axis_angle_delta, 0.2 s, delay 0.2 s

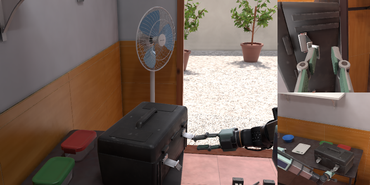R 592 375 64, 22 94 -26, -6 -25 -97, 29. Base. Camera -563 399 625, 94 17 -30, 17 -98 -3

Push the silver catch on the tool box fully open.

position: 0.1 0.1 -0.4; rotation: 0.93 -0.36 -0.01 0.9
base: 0.0 0.0 0.0
